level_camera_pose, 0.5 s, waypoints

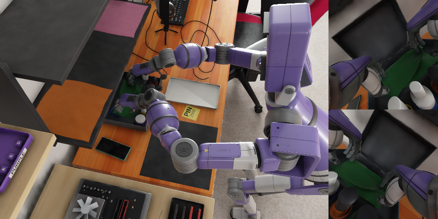R -145 1076 912, -25 97 1, -97 -25 7, 27, tips 15 26 124, 21 68 125, 4 68 125, -13 68 121. L -182 1076 759, -23 97 9, 91 25 -33, 26, tips 15 -26 124, 21 -67 126, 4 -68 125, -13 -68 121. Base. Camera 1128, -1 82 57, 100 1 0
R464769478475597501403475507027t500500500i500500500m500500500r500500500 L454769440477597509591525467026t500500500i500500500m500500500r500500500 B500500500

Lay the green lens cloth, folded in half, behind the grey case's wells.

R467765478477597501403477507027r500500501 L457765439477597508591524467026t500501500m500499500
